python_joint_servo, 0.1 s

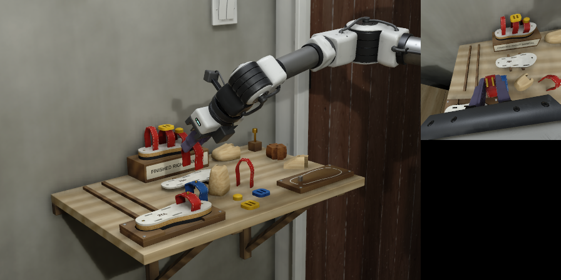R joints -19 98 -98 92 -130 85 97, 631 552 982, 69 25 -67, 33 -94 -1, 21. Torso joints 651. Base. Camera -479 1044 1328, 87 -42 -27, -44 -90 -3
arm.servo_j([-0.329, 1.716, -1.708, 1.613, -2.265, 1.479, 1.694])
arm.gripper.move(0.021)
torso.move(0.651)
base.move(0.000, 0.000, 0.000)

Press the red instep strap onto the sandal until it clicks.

arm.servo_j([-0.502, 1.705, -1.707, 1.472, -2.248, 1.562, 1.741])
arm.gripper.move(0.000)
